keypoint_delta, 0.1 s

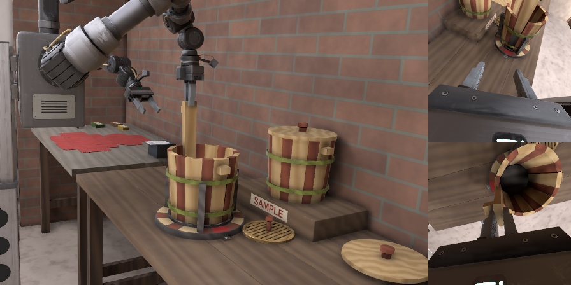R -75 146 1401, 4 100 -5, 52 -6 -85, 16. L -248 215 1677, 59 59 -56, -69 0 -73, 62. Base. Camera 1311, 1 20 98, 100 -6 0

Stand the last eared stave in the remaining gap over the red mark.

R501544498508499486492501513 L500500500
